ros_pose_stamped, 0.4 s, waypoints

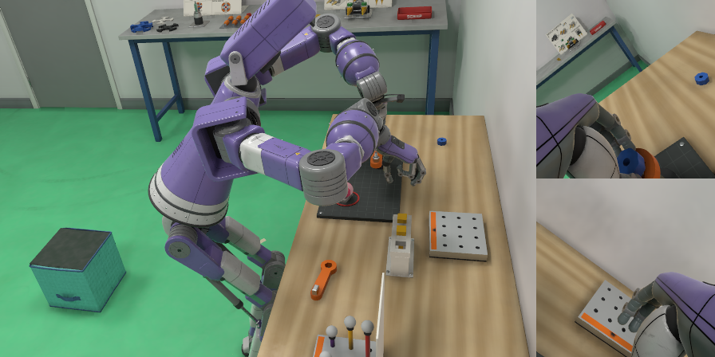R 489 -180 171, 0 0 -100, 97 -23 0, 45, tips 15 17 125, 24 77 125, 6 77 126, -10 40 66. L 489 139 154, 0 2 -100, -26 -97 -2, 22, tips 16 -29 124, 23 -66 125, 6 -65 125, -10 -43 56. Base. Camera 216 -1323 970, -6 83 -55, 99 -1 -12
right_pose: {position: {x: 0.4891, y: -0.1798, z: 0.1707}, orientation: {x: 0.785, y: 0.620, z: -0.002, w: 0.000}}
right_gripper: {position: 0.0453}
right_thumb: {thumb_x: 0.0153, thumb_y: 0.0167, thumb_z: 0.1246}
right_index: {index_x: 0.0241, index_y: 0.0771, index_z: 0.1255}
right_middle: {middle_x: 0.0061, middle_y: 0.0771, middle_z: 0.1255}
right_ring: {ring_x: -0.0103, ring_y: 0.0405, ring_z: 0.0657}
left_pose: {position: {x: 0.4893, y: 0.1390, z: 0.1535}, orientation: {x: -0.991, y: 0.131, z: 0.003, w: 0.011}}
left_gripper: {position: 0.0219}
left_thumb: {thumb_x: 0.0157, thumb_y: -0.0286, thumb_z: 0.1240}
left_index: {index_x: 0.0230, index_y: -0.0662, index_z: 0.1251}
left_middle: {middle_x: 0.0059, middle_y: -0.0647, middle_z: 0.1250}
left_ring: {ring_x: -0.0100, ring_y: -0.0432, ring_z: 0.0556}
base: {forward: 0.0000, left: 0.0000, turn_left: 0.000}

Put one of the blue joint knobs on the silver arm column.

right_pose: {position: {x: 0.4891, y: -0.1798, z: 0.1710}, orientation: {x: 0.785, y: 0.620, z: -0.002, w: 0.000}}
right_gripper: {position: 0.0452}
right_thumb: {thumb_x: 0.0153, thumb_y: 0.0166, thumb_z: 0.1246}
right_index: {index_x: 0.0241, index_y: 0.0772, index_z: 0.1255}
right_middle: {middle_x: 0.0059, middle_y: 0.0764, middle_z: 0.1255}
right_ring: {ring_x: -0.0103, ring_y: 0.0405, ring_z: 0.0658}
left_pose: {position: {x: 0.4897, y: 0.1403, z: 0.1506}, orientation: {x: -0.892, y: 0.452, z: 0.008, w: 0.009}}
left_gripper: {position: 0.0065}
left_thumb: {thumb_x: 0.0196, thumb_y: -0.0659, thumb_z: 0.1066}
left_index: {index_x: 0.0208, index_y: -0.0446, index_z: 0.1171}
left_middle: {middle_x: 0.0053, middle_y: -0.0467, middle_z: 0.1166}
left_ring: {ring_x: -0.0100, ring_y: -0.0433, ring_z: 0.0557}
base: {forward: -0.0001, left: -0.0002, turn_left: 0.000}
